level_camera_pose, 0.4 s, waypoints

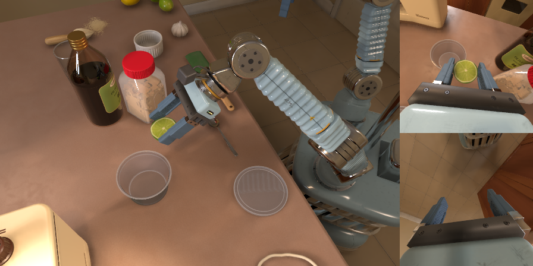R 320 606 1023, 0 100 0, -40 0 -91, 94. L -78 492 377, -74 61 -27, -38 -5 93, 54. Camera 1534, 0 81 59, 100 0 0
R580652506500600500460500409094 L480623344426561473462495593054

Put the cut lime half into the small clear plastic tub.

R580651506500600500460500409094 L470627324422556473467499595052
